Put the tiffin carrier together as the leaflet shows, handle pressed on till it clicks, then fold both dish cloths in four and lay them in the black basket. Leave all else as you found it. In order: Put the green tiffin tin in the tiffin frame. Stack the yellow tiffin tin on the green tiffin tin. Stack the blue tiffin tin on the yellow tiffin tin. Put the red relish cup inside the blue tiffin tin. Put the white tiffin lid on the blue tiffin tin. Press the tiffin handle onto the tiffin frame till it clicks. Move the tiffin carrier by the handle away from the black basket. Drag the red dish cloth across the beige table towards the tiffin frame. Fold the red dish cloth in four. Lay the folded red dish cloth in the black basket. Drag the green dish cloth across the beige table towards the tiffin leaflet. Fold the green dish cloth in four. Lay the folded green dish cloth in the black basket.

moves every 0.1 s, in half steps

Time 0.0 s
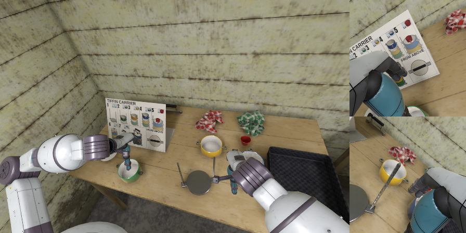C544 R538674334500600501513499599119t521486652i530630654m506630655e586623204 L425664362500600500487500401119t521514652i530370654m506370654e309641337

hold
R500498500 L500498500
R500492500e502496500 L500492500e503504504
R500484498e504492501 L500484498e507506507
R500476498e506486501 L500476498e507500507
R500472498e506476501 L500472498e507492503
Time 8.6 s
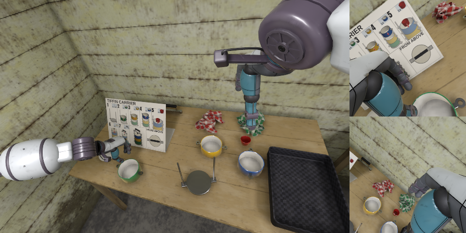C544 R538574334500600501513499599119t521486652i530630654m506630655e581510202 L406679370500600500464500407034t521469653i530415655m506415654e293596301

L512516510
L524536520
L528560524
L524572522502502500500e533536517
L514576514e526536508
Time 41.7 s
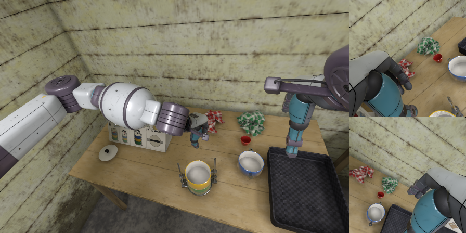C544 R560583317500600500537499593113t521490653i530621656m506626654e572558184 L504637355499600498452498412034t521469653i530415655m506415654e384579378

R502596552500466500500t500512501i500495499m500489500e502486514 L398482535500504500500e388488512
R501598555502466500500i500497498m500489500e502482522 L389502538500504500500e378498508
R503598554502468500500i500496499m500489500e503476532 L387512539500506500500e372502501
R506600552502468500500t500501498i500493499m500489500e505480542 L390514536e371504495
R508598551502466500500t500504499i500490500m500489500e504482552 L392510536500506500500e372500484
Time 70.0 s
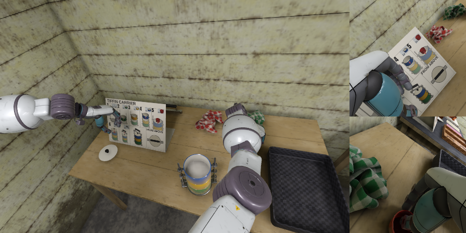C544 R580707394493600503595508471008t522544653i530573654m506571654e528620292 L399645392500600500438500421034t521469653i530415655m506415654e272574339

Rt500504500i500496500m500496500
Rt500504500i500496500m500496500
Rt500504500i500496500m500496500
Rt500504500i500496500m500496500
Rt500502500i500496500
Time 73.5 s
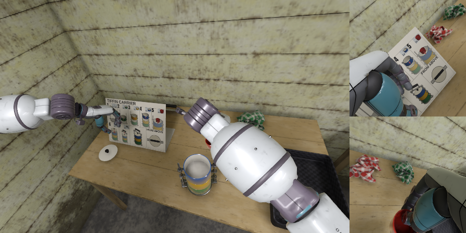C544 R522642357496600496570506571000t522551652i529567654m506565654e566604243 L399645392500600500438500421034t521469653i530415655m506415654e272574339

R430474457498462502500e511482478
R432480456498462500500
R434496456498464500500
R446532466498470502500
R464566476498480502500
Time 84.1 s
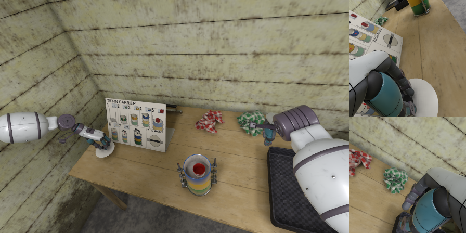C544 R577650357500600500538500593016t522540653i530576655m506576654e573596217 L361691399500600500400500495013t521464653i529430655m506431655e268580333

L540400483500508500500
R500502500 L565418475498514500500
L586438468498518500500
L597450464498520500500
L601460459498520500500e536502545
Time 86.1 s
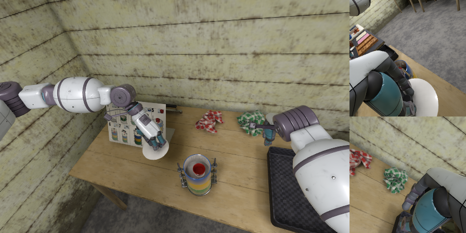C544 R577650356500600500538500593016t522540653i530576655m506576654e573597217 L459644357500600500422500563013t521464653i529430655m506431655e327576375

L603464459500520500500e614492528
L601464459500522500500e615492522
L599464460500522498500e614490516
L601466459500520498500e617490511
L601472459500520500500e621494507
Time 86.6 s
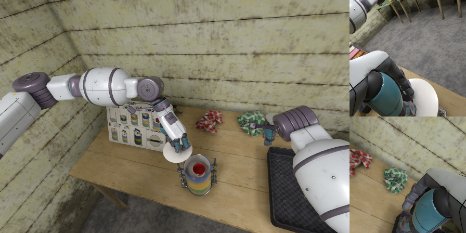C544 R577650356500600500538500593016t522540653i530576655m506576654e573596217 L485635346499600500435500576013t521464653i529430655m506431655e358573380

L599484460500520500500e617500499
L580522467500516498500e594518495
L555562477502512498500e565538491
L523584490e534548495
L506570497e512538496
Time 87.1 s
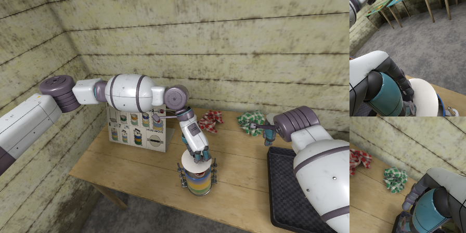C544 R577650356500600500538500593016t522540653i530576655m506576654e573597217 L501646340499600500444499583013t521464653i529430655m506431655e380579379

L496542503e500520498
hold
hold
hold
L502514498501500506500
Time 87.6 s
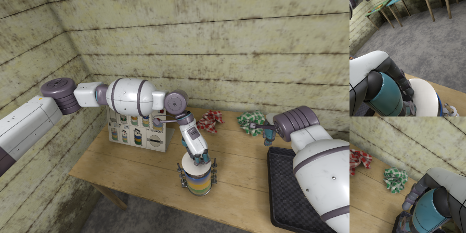C544 R577650356500600500538500593016t522540653i530576655m506576654e573597217 L501650340499600500444499583013t521464653i529430655m506431655e380582378

L504524497502500510500
L503532495501500508500
L502534498
L500530500
L498524500
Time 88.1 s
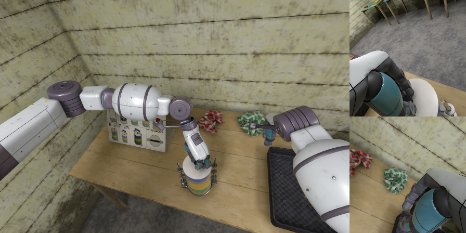C544 R577650356500600500538500593016t522540653i530576655m506576654e573597217 L501658339495600501444496583013t521464653i529430655m506431655e383585377

L498522500e504504497
L500524500e506504499
L500524500e504508499
L500528500500500502500e504516499
L498528500
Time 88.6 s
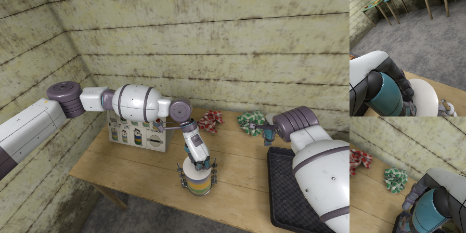C544 R576650356500600500538500593016t522540653i530576655m506576654e573597217 L501659339495600501444497583013t521465653i529431655m506432654e384586377

hold
L498528502
hold
Lt503476493i500514494m501506497
L498522502t501492498i500505498m500502499
L498516502t500501500i500499500m500499500
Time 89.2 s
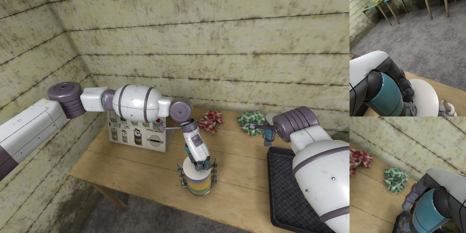C544 R576650356500600500538500593016t522540653i530576655m506576654e573597217 L501659339495600501444497583014t521467654i530432654m506432654e384586377

L496508503
L496502503i500498501m500498501
L498500502t500499500i500498501
L498498500t500502499i500496500m500496500
L498488500t500505500i499490500m500490500
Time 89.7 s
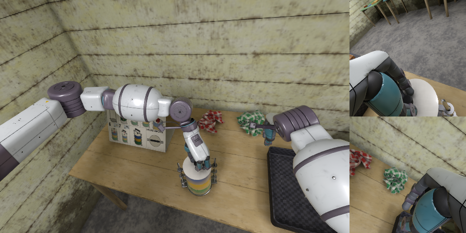C544 R577650356500600500538500593016t522540653i530576655m506576654e573597217 L501659339494600501444496583020t521468653i530428655m506428654e383586377

L500472500t500506499i500484499m500485499
L502448500t500507500i500484500m500483500e498466502
L500438500i501490500m500490500e498460502
L500454502t500502500
Lt501499500
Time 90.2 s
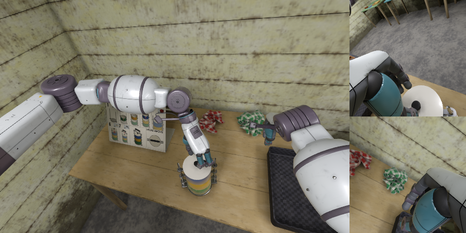C544 R577649356500600500538500593016t522540653i530576655m506576654e573596217 L501647339495600502444496583044t521476653i530411655m506411654e383579378

Lt501497500
hold
Lt500498500i500501500
hold
L494498513500494500500t500501500i500499500m500499500
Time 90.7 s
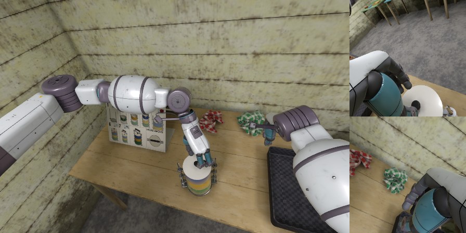C544 R577650356500600500538500593016t522540653i530576655m506576654e573596217 L501647339494600501444496583041t522473653i530412655m506411654e383579378

L486492541500482500500t500501500i500499500
L477486571500468500500
L468482590502458498500e431476509
L464480601502452498500e424470508
L464478605502450498500e426472504
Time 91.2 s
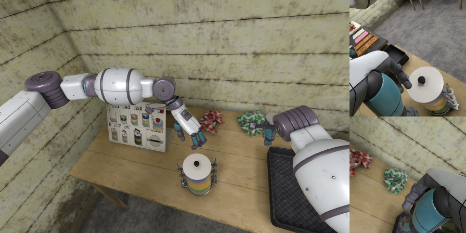C544 R576650357500600500538500593016t522540653i530576655m506576654e573597217 L494643360495600500420496560042t521474653i530411655m506411654e369574380

L466478603502450500500e433474501
L466478603502452500500e439472498
L464480603502452500500e443474497
L464480605502452500500e449474496
L464480605504452497500e455472495
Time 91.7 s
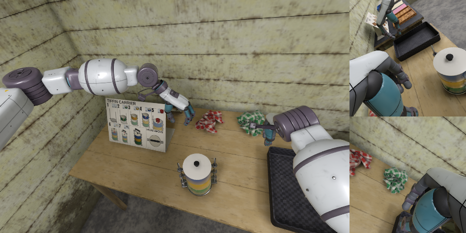C544 R577650356500600500538500593016t522540653i530576655m506576654e573596217 L485637388495600498402496519042t521474653i530411655m506411654e354568380

L464478603504452497500
L464478603504450499500
L466480603502450500500
L466480603502452500500e481472497
L466478605504452499500e487468496
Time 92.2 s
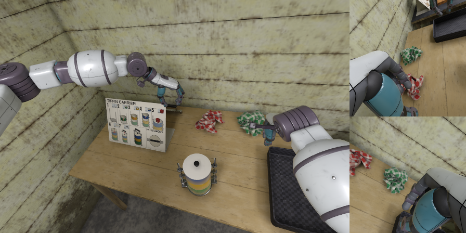C544 R577650356500600500538500593016t522540653i530576655m506576654e573596217 L476632415497600498403497475042t521474653i530411655m506411654e345561379

L466478603504452499500e491472497
L466476603504450499500e497476496
L464482603502450502500e504480497
L466476605504452499500e510478498
L466482605504452499500e516482501
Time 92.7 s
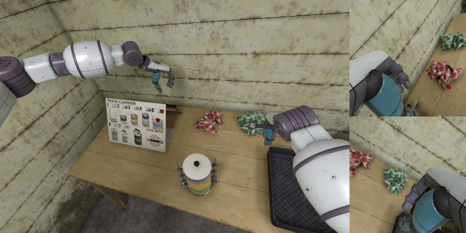C544 R577650356500600500538500593016t522540653i530576655m506576654e573596217 L468626442499600498423498436042t521474653i530411655m506411654e345555378

L464486605504450501500e525486502
L466496605504450501500e533492503
L468508602504452501500e541498503
L469534594502454502500e546514507
L473558583504460501500e548528508
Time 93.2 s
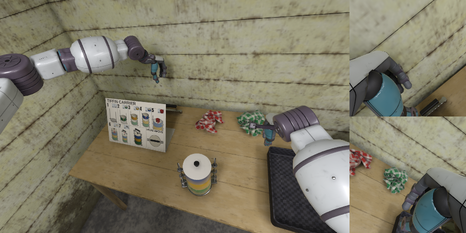C544 R577650356500600500538500593016t522540653i530576655m506576654e573597217 L459628468500600498457498410042t521474653i530411655m506411654e354555379

L478582566504470501500e544540507
L487596543504480501500e535546504
L493610521502488502500e529554503
L497618507e523558502
L502616500502500500500e520556501
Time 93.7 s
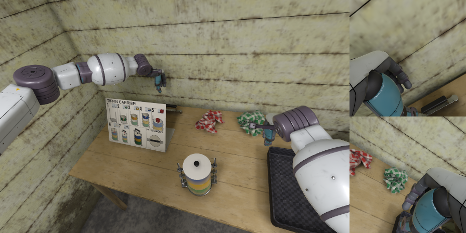C544 R577650356500600500538500593016t522540653i530576655m506576654e573597217 L456654477500600499470499405042t521474653i530411655m506410654e363568380

L504612497e520556499
L500604498e522554498
L499588496e520548497
L500556498e514530498
L500524500e506514499
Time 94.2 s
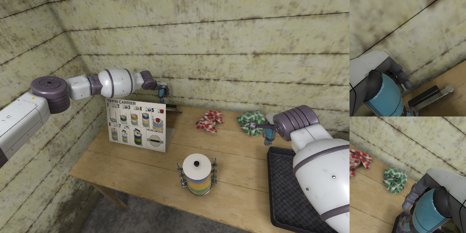C544 R577650357500600500538500593016t522540653i530576655m506576654e573596217 L456676477500600500470500405042t521474653i530411655m506410654e368580380

L500508498
hold
hold
hold
hold
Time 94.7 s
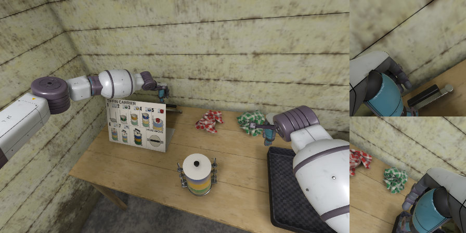C544 R577650356500600500538500593016t522540653i530576655m506576654e573596217 L456676476500600500470500405042t521474653i530411655m506410654e368580380

L500502500
hold
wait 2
L519524519
L536548535
L535576527
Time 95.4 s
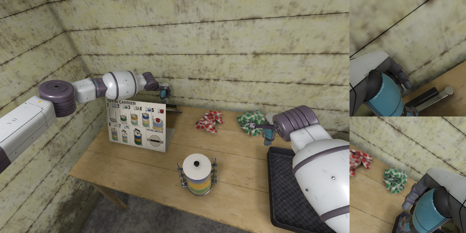C544 R576649356500600500538500593016t522540653i530576655m506576654e573596217 L460681479500600499470499405042t521474653i530411655m506410654e376586378

L519580515
L505566505
L498542502
L496518501
hold
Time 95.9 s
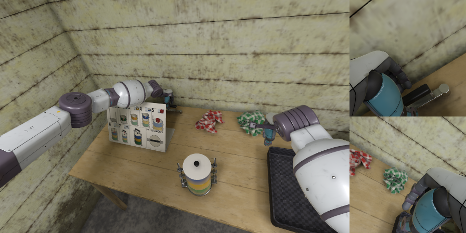C544 R577649356500600500538500593016t522540653i530576655m506576654e573596217 L462694482500600499470499405042t521474653i530411655m506410654e385598375

hold
hold
hold
hold
hold
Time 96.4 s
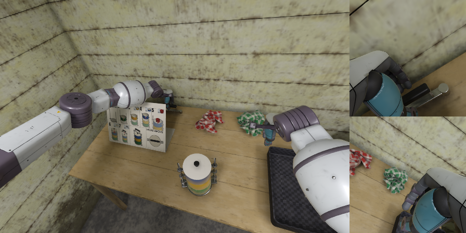C544 R577650356500600500538500593016t522540653i530576655m506576654e573596217 L462695482500600500470500405042t521474653i530411655m506410654e385598375

L498498500
hold
hold
hold
Lt500498500i500502500m500501500
Lt500495500i500505500m500504500
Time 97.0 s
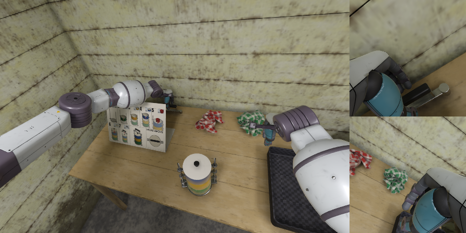C544 R577650356500600500538500593016t522540653i530576655m506576654e573596217 L462695482500600500470500405041t521473653i530412655m506411654e385598375

hold
Lt500496500i500505500m500504500
Lt500496500i500505500m500504500
Li500505500m500504500
Lt500496500i500505500m500504500
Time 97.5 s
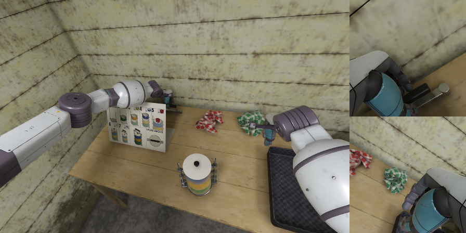C544 R577650356500600500538500593016t522540653i530576655m506576654e573596217 L462695482500600500470500405027t522467653i530420655m506418654e385598375

Lt500496500i500505500m500504500
Li500505500m500504500
Lt500496500i500505500m500504500
Lt500496500i500505500m500504500
Lt500501500i500500499m500504501
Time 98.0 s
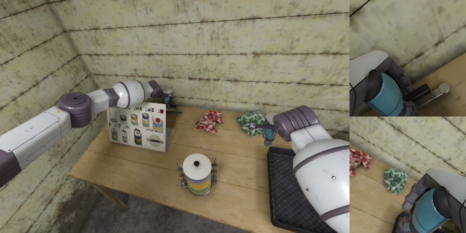C544 R577650356500600500538500593016t522540653i530576655m506576654e573596217 L462695482500600500470500405018t522463653i530425655m506424654e385598375

Lm500504501
Li500500499m500505500
Lt500498499m500501499
Lt501482495i500509497m500504497
Lt503467488i499519493m501508495
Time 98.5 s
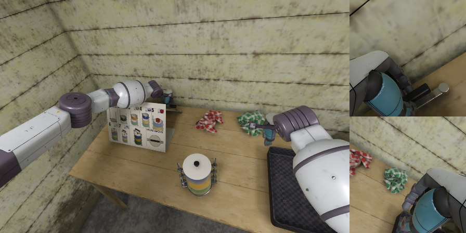C544 R577650356500600500538500593016t522540653i530576655m506576654e573597217 L462695482500600500470500405015t522461653i530426654m505426654e385598375

Lt504459483i499525489m501513494
Lt504462484i499525489m501514494
R500500500
Li500526489
hold
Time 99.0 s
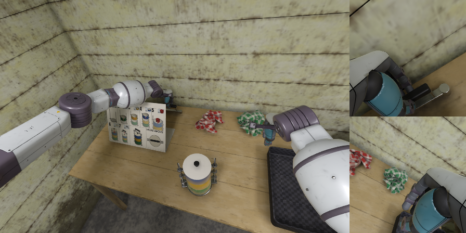C544 R577650357500600500538500593016t522540653i530576655m506576654e573596217 L462695482500600500470500405013t522460652i534427654m506425655e385598375

hold
L500470500i494522490m500515493e489472508
L500436500e474448516
L501400504t506461483e462428518
L500390498e460430517
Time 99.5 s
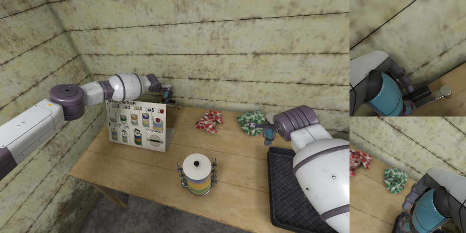C544 R577650357500600500538500593016t522540653i530576655m506576654e573596217 L462681482500600500470500405014t520460653i533428654m505425655e380589377

L500384498e462428514
L500378502e467428509
L500382502e475434506
L500382500t508462484i496523490e476438504
L500382500e480438501
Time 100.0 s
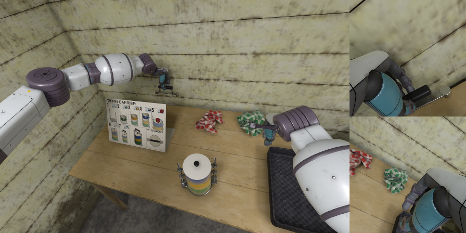C544 R577650357500600500538500593016t522540653i530576655m506576654e573597217 L462650482500600500470500405014t521460653i532427654m505426654e372571380

L502382498e484440499
L503384493e486442498
L506384487e483442495
L509390470500498500500t507462483i498525488e481436493
L516400449500496500500e476434492
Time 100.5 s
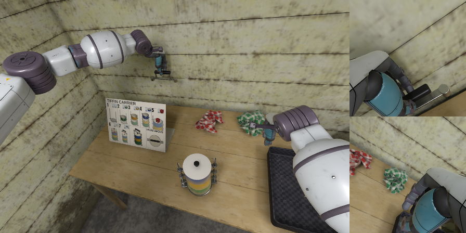C544 R577650357500600500538500593016t522540653i530576655m506576654e573596217 L463621477500600501471501404013t522460653i532427654m505426654e367555379

L520420426498494500500e472440490
L526446409498492500500e472450492
L532470398500492500500e476456492
L533492391498492500500e483466493
L533506389498492500500e491474493
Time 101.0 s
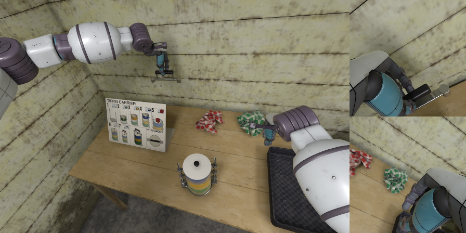C544 R577650357500600500538500593016t522540653i530576655m506576654e573597217 L470611452501600500477501403013t522460653i532427654m505426654e360542377

L533516389498492500500e501482496
L535520389498492500500e510484496
L535524389498492502500e516488497
L535526389498492502500e522490498
L535522389498492500500e528488497
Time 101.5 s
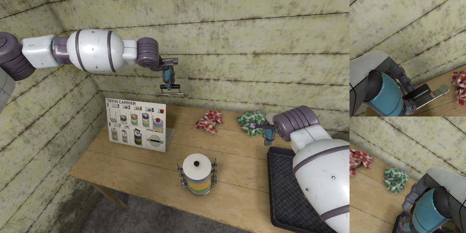C544 R577650357500600500538500593016t522540653i530576655m506576654e573597217 L478616423500600501485501401013t522460653i532427654m505426654e361538376

L533522389498490500500e532490497
L533522389498492500500e540492498
L535522389498492500500e546492497
L535524389498492502500e552496496
L535520391498492500500e556494493
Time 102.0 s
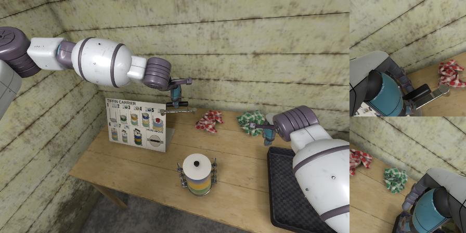C544 R577650357500600500538500593016t522540653i530576655m506576654e573597217 L486621394500600501492501400013t522460653i532427654m505426654e371536375

L533522389498492500500e562496492
L531526390498492502500e568502493
L533522389498492502500e571502490
L535518391500492500500e575500486
L535518391500492500500e578504483
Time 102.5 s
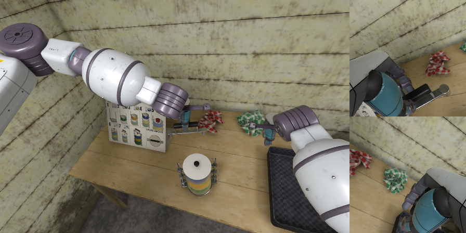C544 R577650357500600500538500593016t522540653i530576655m506576654e573597217 L494627365500600500500500400013t522460653i532427654m505426654e388535372

L533520389498492500500e582508481
L531520394498492500500e581508477
L528518408500492500500
L521512430500494500500
L512510460
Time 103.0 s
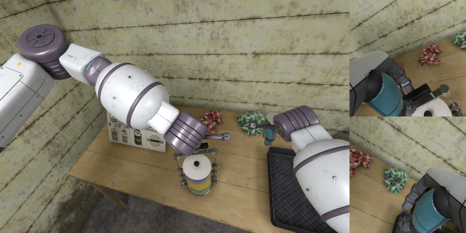C544 R577650356500600500538500593016t522540653i530576655m506576654e573596217 L501632342500600500506500400013t522460653i532427654m505426654e407538367

Lt508462484i497526488
hold
hold
L498506498498500498500
L497514496498502498500
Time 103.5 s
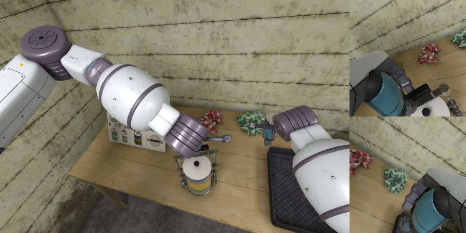C544 R577650357500600500538500593016t522540653i530576655m506576654e573596217 L501633341501600499506499400013t523461653i532427654m505427654e408538366

L497520496497502496500
L497520496499502496500
L498512498499502496500
hold
hold
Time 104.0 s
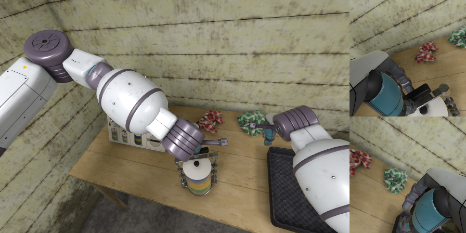C544 R577650357500600500538500593016t522540653i530576655m506576654e573596217 L500636341503600498505498400013t523461653i532427654m505427654e407541368

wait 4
L500500500
hold
hold
L500508500502502500500
L500516500504504499500e508500497
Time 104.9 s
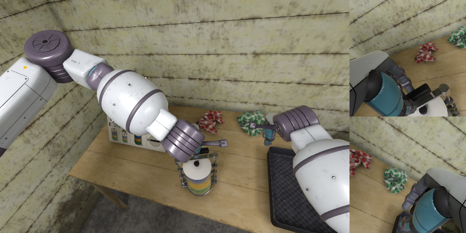C544 R577650356500600500538500593016t522540653i530576655m506576654e573596217 L501637341503600499504499400013t523461653i532427654m505427654e407541368

L500518500
L500512500
L498508500
Li497527487
L500500500
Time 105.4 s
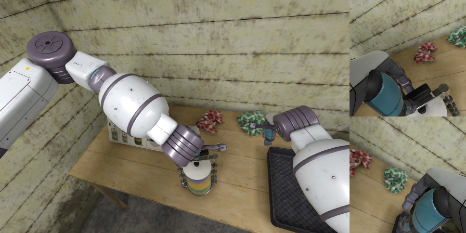C544 R577650357500600500538500593016t522540653i530576655m506576654e573596217 L500640341504600500503500400013t523461653i532427654m505427654e408542367

hold
hold
L500506500
L500512500
L500518500
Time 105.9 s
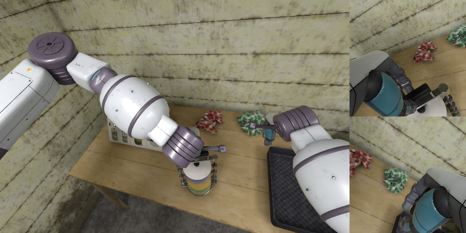C544 R577650356500600500538500593016t522540653i530576655m506576654e573596217 L501641341504600500503500400013t523461653i531427654m505427654e409543368

L500520500
L500522500
L500530500
L500534500t504461483i498524490m501512495
L500538500e510516500
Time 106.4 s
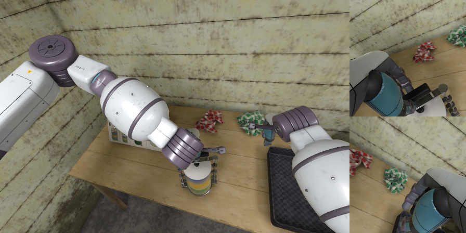C544 R576650356500600500538500593016t522540653i530576655m506576654e572596217 L501643341505600500503500400013t522460652i531427654m505427654e409545368

hold
hold
hold
hold
L500522500
